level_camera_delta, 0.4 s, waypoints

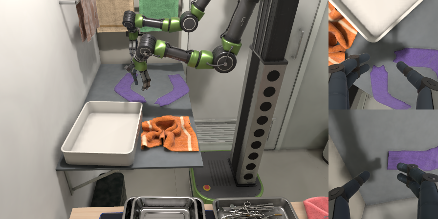R -195 626 1605, 0 100 -1, -14 -1 -99, 52, tips 0 -35 145, 12 34 147, -12 34 147. L -123 625 1157, 0 100 0, -65 0 76, 52, tips 0 35 146, 12 -34 147, -12 -34 147. Base. Camera 781, 0 56 83, 100 1 0

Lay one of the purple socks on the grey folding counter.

R478545469497507510501t500500500i500500500m500500500 L489528561503500503501t500500500i500499500m500499500 B500500500
